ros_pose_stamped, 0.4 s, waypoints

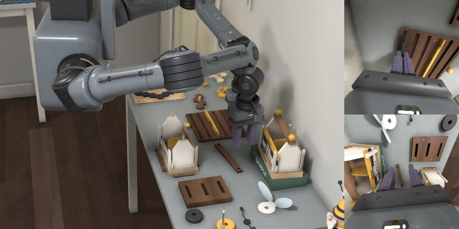R 521 -167 172, 0 0 -100, -91 -41 0, 38. L 542 165 37, 0 0 -100, -97 -25 0, 6. Base. Camera 309 -1598 1165, 0 85 -53, 100 2 2
right_pose: {position: {x: 0.5208, y: -0.1666, z: 0.1716}, orientation: {x: 0.841, y: -0.541, z: -0.001, w: 0.002}}
right_gripper: {position: 0.0382}
left_pose: {position: {x: 0.5421, y: 0.1647, z: 0.0369}, orientation: {x: 0.792, y: -0.611, z: 0.001, w: 0.000}}
left_gripper: {position: 0.0061}
base: {forward: 0.0000, left: 0.0000, turn_left: 0.000}

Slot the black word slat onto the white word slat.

right_pose: {position: {x: 0.5209, y: -0.1665, z: 0.1716}, orientation: {x: 0.841, y: -0.541, z: 0.000, w: 0.002}}
left_pose: {position: {x: 0.4493, y: 0.0762, z: 0.1155}, orientation: {x: 0.795, y: -0.607, z: -0.002, w: 0.002}}
left_gripper: {position: 0.0001}
